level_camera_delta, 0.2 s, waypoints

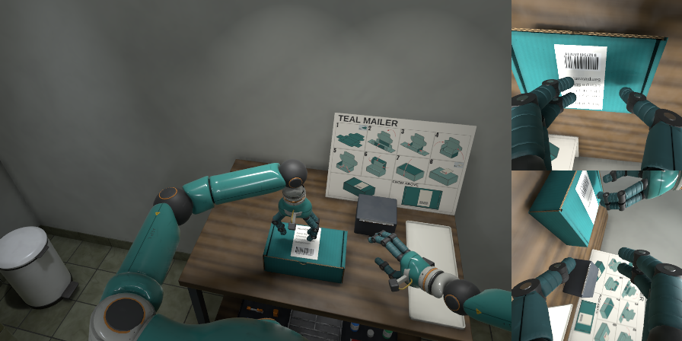R 271 837 632, -50 34 79, -19 -94 28, 56, tips 0 -37 146, 12 36 146, -12 36 146. L 70 875 735, 6 100 4, -97 5 23, 58, tips 0 39 145, 12 -37 146, -12 -35 147. Base. Camera 1791, -4 65 76, 100 6 0

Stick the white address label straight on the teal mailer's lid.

R500500500500500500501t500500500i500500500m500500500 L456487508500501493503t500501501i500500500m500497500 B500500500
